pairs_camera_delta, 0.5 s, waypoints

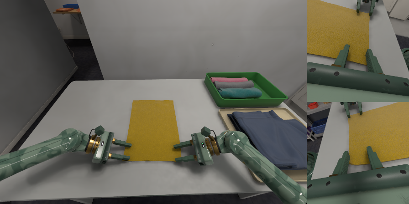R 101 210 496, -89 32 32, 0 -70 71, 44. L -108 207 502, 89 32 32, 0 71 -70, 42. Base. Head 0 45. Camera 522, 0 -71 -71

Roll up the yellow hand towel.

R: position x=+0 y=+5 z=+4 grip=-3 | L: position x=+0 y=+4 z=+4 | base forward=+0 left=+0 turn_left=+0.0 | head pan=-0.1 tilt=-0.1
